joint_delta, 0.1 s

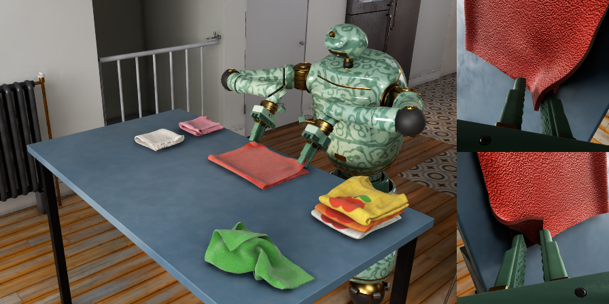R joints 105 47 -85 139 -163 104 146, 534 -134 835, 63 13 -77, 77 0 64, 18. L joints 120 39 -100 134 -160 104 -25, 548 127 837, 65 -1 -76, -76 0 -65, 18. Torso joints 121. Base. Camera 1760 1159 1553, -59 -70 -40, -76 64 0

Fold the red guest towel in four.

R502504501510500506502500 L502504499510498505503500 B500500500
